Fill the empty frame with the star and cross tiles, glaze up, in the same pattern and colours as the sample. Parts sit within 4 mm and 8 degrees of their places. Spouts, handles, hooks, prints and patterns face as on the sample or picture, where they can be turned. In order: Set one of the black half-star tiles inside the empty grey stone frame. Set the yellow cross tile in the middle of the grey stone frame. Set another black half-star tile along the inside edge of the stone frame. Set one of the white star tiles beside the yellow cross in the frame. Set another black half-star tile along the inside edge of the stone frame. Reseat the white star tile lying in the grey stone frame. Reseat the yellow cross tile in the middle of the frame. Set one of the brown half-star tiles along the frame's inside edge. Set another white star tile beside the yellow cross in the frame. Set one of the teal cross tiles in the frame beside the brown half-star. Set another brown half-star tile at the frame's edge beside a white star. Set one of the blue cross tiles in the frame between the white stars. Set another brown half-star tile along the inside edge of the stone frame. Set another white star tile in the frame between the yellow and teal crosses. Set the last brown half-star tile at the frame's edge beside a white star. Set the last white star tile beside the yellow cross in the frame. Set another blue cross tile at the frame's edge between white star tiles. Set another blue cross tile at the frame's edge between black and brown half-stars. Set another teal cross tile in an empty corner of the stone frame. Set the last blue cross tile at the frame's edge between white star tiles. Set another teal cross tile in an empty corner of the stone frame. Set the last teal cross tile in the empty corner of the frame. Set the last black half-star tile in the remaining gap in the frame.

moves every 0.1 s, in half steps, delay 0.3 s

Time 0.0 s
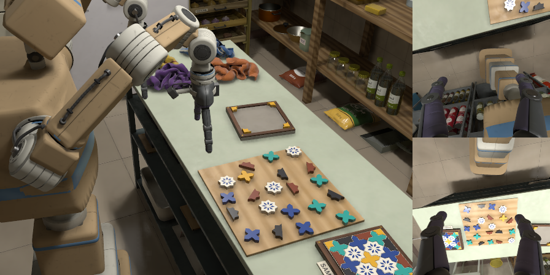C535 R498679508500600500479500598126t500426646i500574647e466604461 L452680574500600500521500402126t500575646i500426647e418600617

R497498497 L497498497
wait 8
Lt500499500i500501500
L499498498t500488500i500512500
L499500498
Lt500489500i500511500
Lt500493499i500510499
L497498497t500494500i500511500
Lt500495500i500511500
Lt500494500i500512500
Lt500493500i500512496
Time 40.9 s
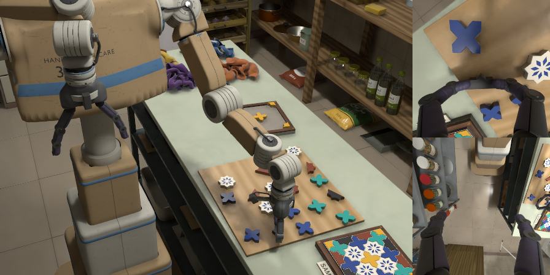C535 R438654461500600500591500541126t500426646i500574647e387583480 L551759496500600500506500600036t500527630i500474631e511683549

L500464529500508500500t500495498i500507497
L501464549500514500500t500494498i500508497
L504470576500520500500i500509496
L506474598500526500500
L508480610502530499500
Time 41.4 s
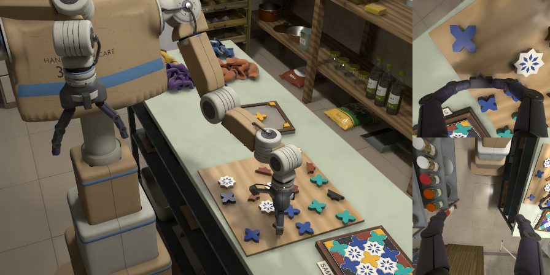C535 R438654461500600500591500541126t500426646i500574647e387583479 L552753499500600500509500600035t500526630i500474631e509686552

L508488610502530499500
L509494607502530501500t500493497i500510497
L510496609502530501500
L508498610502530499500
L507498608502530499500
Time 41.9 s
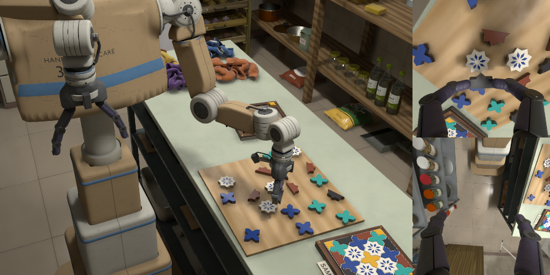C535 R438654461500600500591500541126t500426646i500574647e387583479 L554747524501600499532501595035t500526630i500475630e501695567

L507498608502530499500
L510496609502530499500e489506522
L509498607502530499500
L509498607502530499500
L509496607502530499500
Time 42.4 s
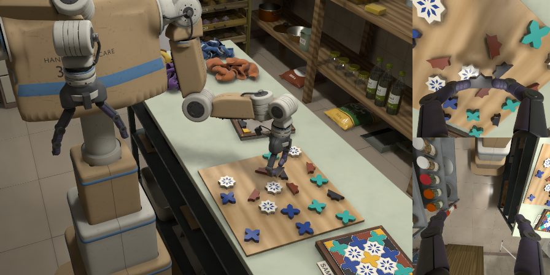C535 R438654461500600500591500541126t500426646i500574647e387583479 L557747553500600499557500582035t500526630i500474631e494698573

L509496607502530499500
L509496607502530499500
L509496607502530499500
L511496607502528499500
L511496607502528499500
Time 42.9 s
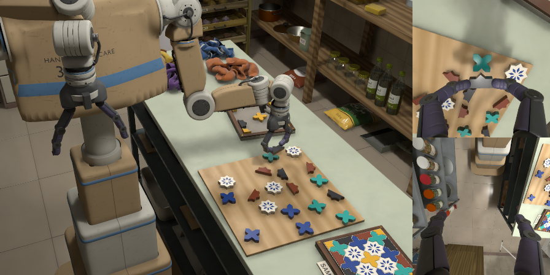C535 R438654461500600500591500541126t500426646i500574647e387583480 L560747583500600500578500563035t500526630i500474631e494699577

L509496607502530499500
L508498604500528500500
L506508590500524500500
L505516569502520499500
L503518547501514498500e510490545
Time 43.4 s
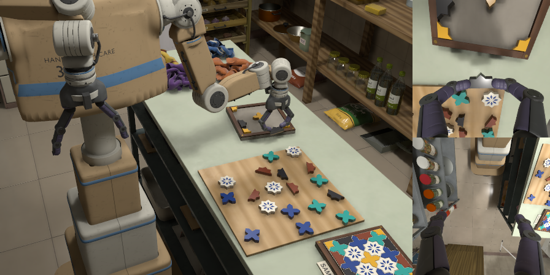C535 R438654461500600500591500541126t500426646i500574647e387583479 L563747612500600500592500539035t500526630i500474631e504697585

L499516527501508498500e507490533
L497512513
L497508505
L498504501
hold
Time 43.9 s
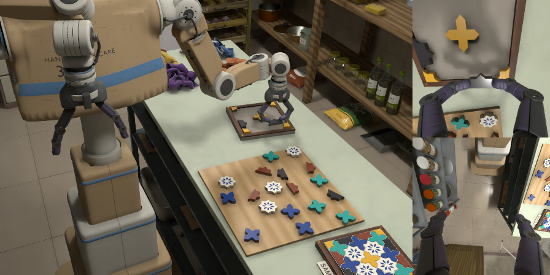C535 R438654461500600500591500541126t500426646i500574647e387583479 L565752629500600500597500523035t500526630i500474631e509694598

hold
hold
hold
L498498499
hold
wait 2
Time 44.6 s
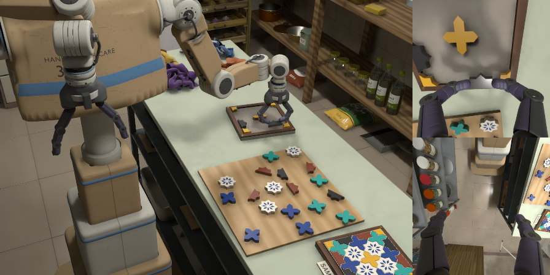C535 R438654461500600500591500541126t500426646i500574647e387583479 L565754630500600500597500523035t500526630i500474631e508694599

L498502501501500502500e506496513
L498508499e505494517
L498510499e500496516
L498512501500502500500
L498508501
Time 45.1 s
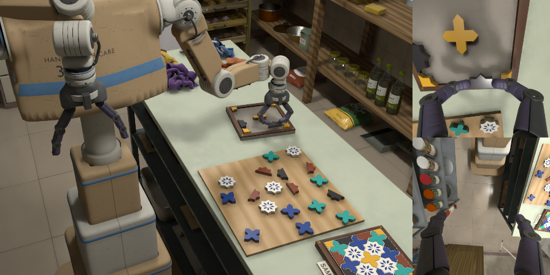C535 R438654461500600500591500541126t500426646i500574647e387583479 L565755629499600500597500523035t500526630i500474631e509694600

L498504501
hold
hold
hold
Lt500497498i500505498
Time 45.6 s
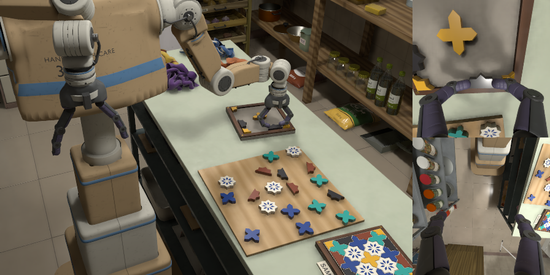C535 R438654461500600500591500541126t500426646i500574647e387583479 L565758629499600501598501522035t500526630i500474631e508693603

L498500501t500501500i500501500
Lt500502500i500498500
Lt500504500i500495500
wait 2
Lt500503501
hold
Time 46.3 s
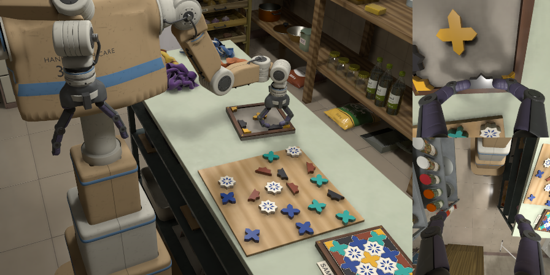C535 R438654461500600500591500541126t500426646i500574647e387583479 L565758629499600500598501522037t500527630i500473631e508693604

Lt500503501
hold
L498496501
L498494501
L498486501
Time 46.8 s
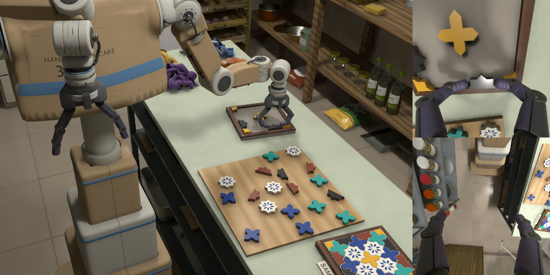C535 R438654461500600500591500541126t500426646i500574647e387583479 L565758629499600501598500522044t500530630i500470631e508693604

L498476499500498500500
L500470492500496500500t500499500
L503468481500490500500
L509472466500482500500t500502501i500497501
L515482450500476500500
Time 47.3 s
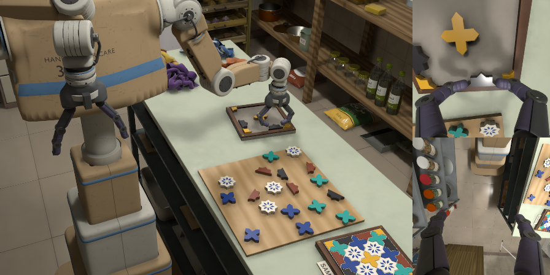C535 R438654461500600500591500541126t500426646i500574647e387583479 L565756629499600500597500522046t500532631i500470631e509693602

L519490441500470500500
L522494436500468500500i500499501
L520496436500468500500
L520496436498468499500
L520498438498470499500
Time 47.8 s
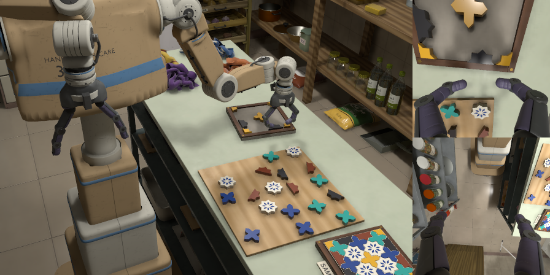C535 R438654461500600500591500541126t500426646i500574647e387583479 L569750618500600501592500540050t500533631i500467632e511694593

L520500436499470498500
L517506443499472498500
L514516455498476499500
L509520466498482499500
L504518478500490500500
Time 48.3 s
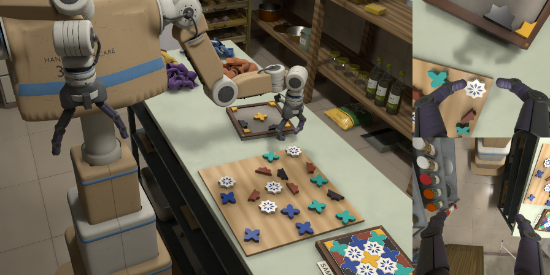C535 R438654461500600500591500541126t500426646i500574647e387583479 L575751600500600501576500565050t500534632i500467632e511694588

L501514489500496500500
L499510498
L498506501
hold
hold
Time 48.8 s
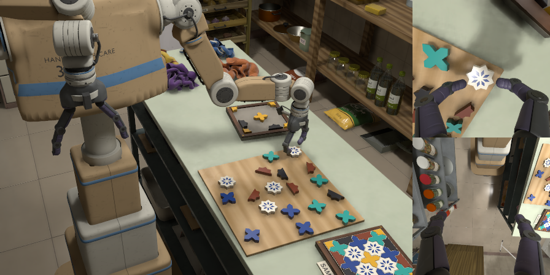C535 R438654461500600500591500541126t500426646i500574647e387583479 L578756592500600500566500576050t500534632i500467632e512694589

L496498501
hold
hold
L498496501
L496496501500498500500
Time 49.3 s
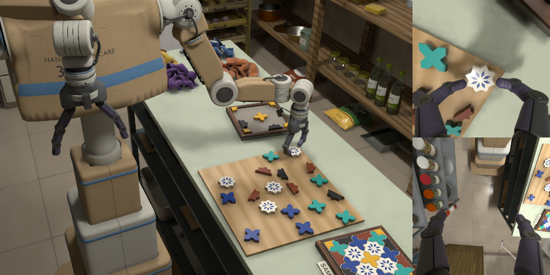C535 R438654461500600500591500541126t500426646i500574647e387583479 L578757592500600500566500576050t500534632i500467632e512694589

L494498500
L494502500499498498500
L496506501
L498506501500500500500t500495498i500505498
L498502501
Lt500496499
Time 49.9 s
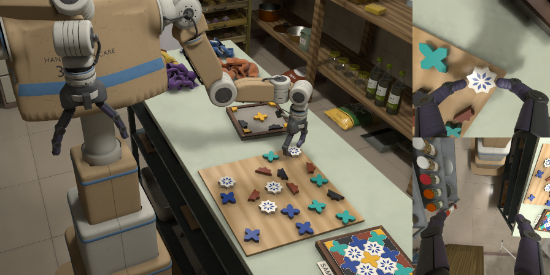C535 R438654461500600500591500541126t500426646i500574647e387583479 L577758591500600500564500577050t500534632i500467632e511694589

hold
Lt500495499i500504499
Lt500494498i500506498
L498492501
L498486501t500494498i500508497
L497480503
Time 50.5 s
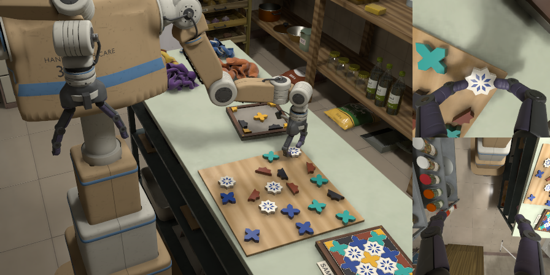C535 R438654461500600500591500541126t500426646i500574647e387583479 L577759591500600500564500576042t500529630i500470631e511694590

L496472507500498500500t500493498i500510497
L493464519500494500500
L487464535500488500500t500492497i500511496
L477468558500482500500
L470470585500474500500
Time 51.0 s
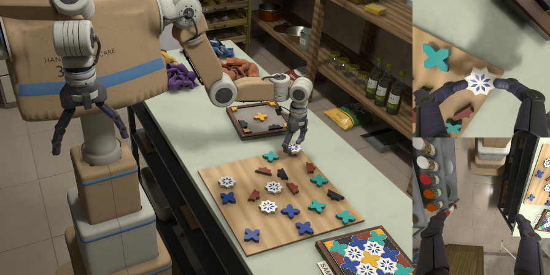C535 R438654461500600500591500541126t500426646i500574647e387583479 L577755593500600500564500577042t500528631i500470631e511694588

L468476600500468500500
L466486601500468500500
L466490601502468501500
L466494603502468501500
L468502594502470499500
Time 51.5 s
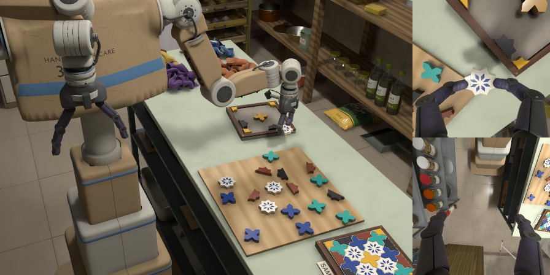C535 R438654461500600500591500541126t500426646i500574647e387583479 L570748613501600499545501589042t500528631i500470631e509695589

L473512576502476499500
L480518555501482502500
L487518535500490500500
L493514519502494499500
L496510507
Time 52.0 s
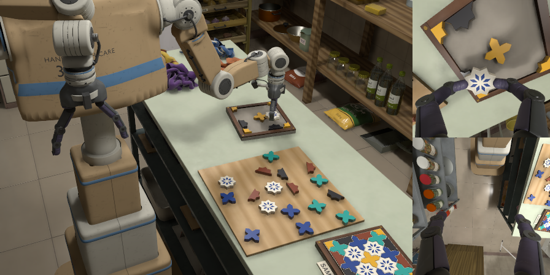C535 R438654461500600500591500541126t500426646i500574647e387583479 L563750637500600500520500598042t500528631i500470631e508694599

L496506501
L496502499
L498500501
hold
hold
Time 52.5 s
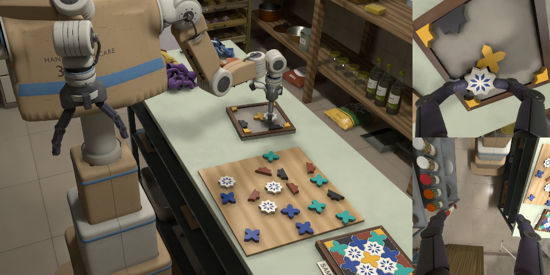C535 R438654461500600500591500541126t500426646i500574647e387583479 L562754640500600500516500599042t500528631i500470631e507694603

hold
L501498504
L504500505
L501502504
L499506502
L498510501
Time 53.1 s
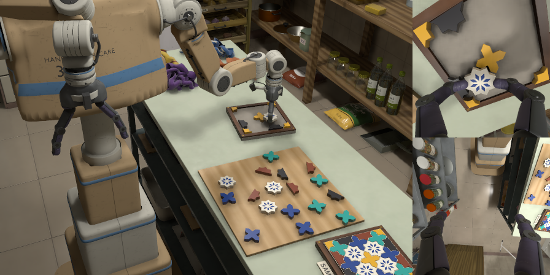C535 R438654461500600500591500541126t500426646i500574647e387583479 L562754641500600500516500599042t500528631i500470631e507693603

L498512501
L496510501
L496506501
hold
L496498501
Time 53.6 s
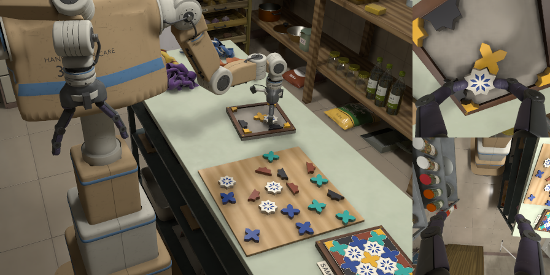C535 R438654461500600500591500541126t500426646i500574647e387583479 L563758641500600500516500599042t500528631i500470631e507693605

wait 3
Lt500496499i500506499
L498500501t500500501i500501500
Lt500502500i500498500
L498496501t500505500i500495503
L498492501
L498488501t500503501i500497503
L498480499t500502502i500499501
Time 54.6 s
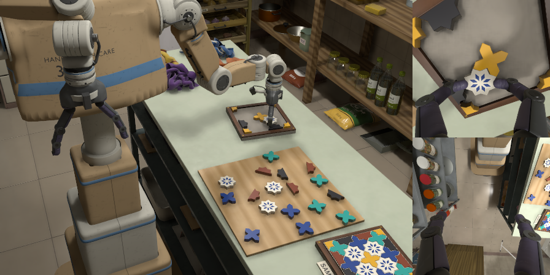C535 R438654461500600500591500541126t500426646i500574647e387583479 L562759641500600500516500599043t500529631i500469631e506693605

L496472495i500501499
L496466478500496500500
L499468459500494500500t500497498i500504497
L500478432500492500500t500497498i500503499
L498488411498488501500t500498498i500503498
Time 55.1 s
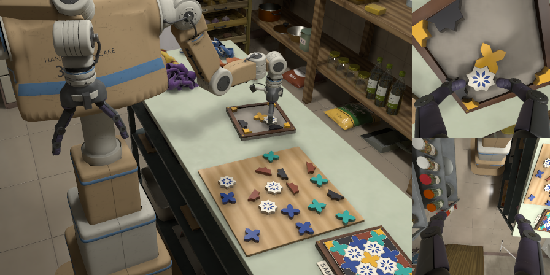C535 R438654461500600500591500541126t500426646i500574647e387583479 L562755640500600500516500599052t500534632i500465634e507693604

L497494401498486501500t500499500i500503499
L497496399500486500500t500497500i500506499
L497496401498488501500t500500499i500500499
L497498401498488499500
L499498401498486499500i500497500
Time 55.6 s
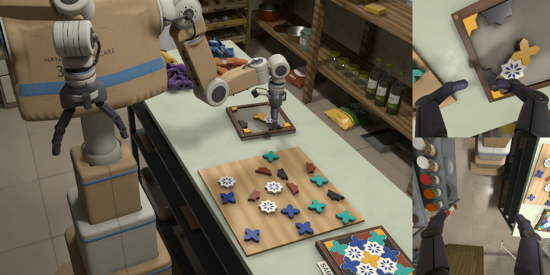C535 R438654461500600500591500541126t500426646i500574647e387583479 L562750620500600500506500600045t500531631i500470631e503697591

L499498401498486501500
L498496403498488501500
L498498403498488501500
L497500399498486499500
L498504403498486499500
